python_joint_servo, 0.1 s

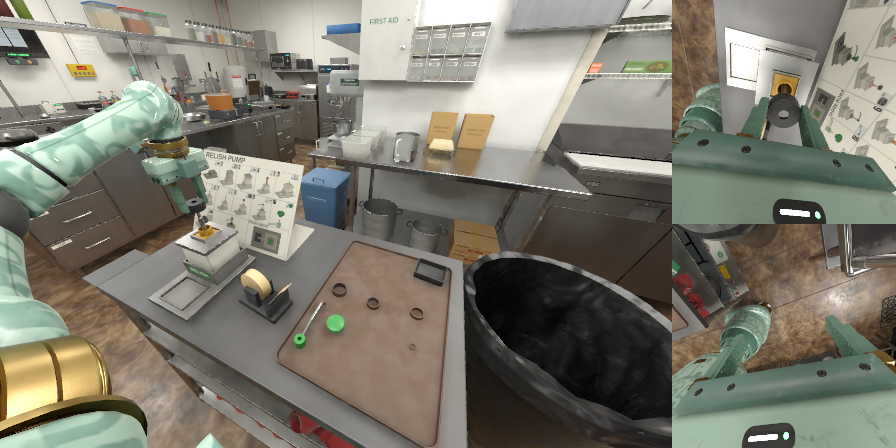R joints 19 137 -10 110 162 -93 35, 355 -446 297, 0 0 -100, 0 -100 0, 110. L joints 148 86 -120 83 143 -138 145, 392 600 231, 1 0 -100, 99 11 1, 42. Torso joints 293. Base. Head 31 34. Camera 160 46 497, 71 43 -56, 52 -85 0
right.servo_j([0.327, 2.384, -0.180, 1.927, 2.835, -1.625, 0.606])
right.gripper.move(0.110)
left.servo_j([2.575, 1.501, -2.094, 1.444, 2.500, -2.410, 2.533])
left.gripper.move(0.042)
torso.move(0.293)
base.move(0.000, 0.000, 0.000)
head.move(0.549, 0.593)

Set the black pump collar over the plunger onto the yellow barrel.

left.servo_j([2.563, 1.507, -2.095, 1.449, 2.481, -2.385, 2.517])
left.gripper.move(0.038)
head.move(0.547, 0.593)
